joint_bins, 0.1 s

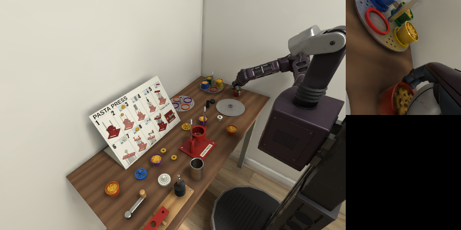R joints 97 72 -120 107 43 -71 79, 465 -414 30, -14 -21 -97, 84 -54 0, 46, tips 13 9 105, 20 68 105, 5 68 105, -9 34 54, -18 32 49. Torso joints 597. Base. Camera 0 574 739, 58 -49 -65, -70 -71 -8

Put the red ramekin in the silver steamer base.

128 128 128 128 128 128 127 96 128 130 127 128 125 128 128 125 128 128 128 127 128 128 127 128 128 128 128
